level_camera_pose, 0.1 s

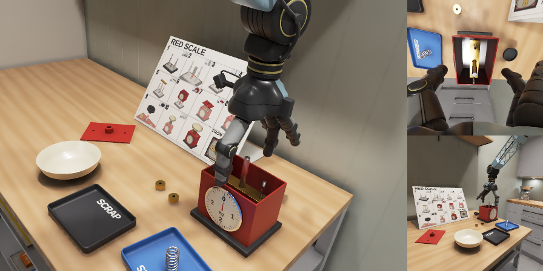R 120 348 541, 1 100 1, 70 -1 71, 124, tips 0 -75 176, 30 125 157, 0 72 179, -30 125 157. Camera 514, 5 49 87, 100 -9 0
R530587385501600501570499571124t500500500i500500500m500500500r500500500

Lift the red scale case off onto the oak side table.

R530590385501600501570499571125t500499500i500499500r500501499
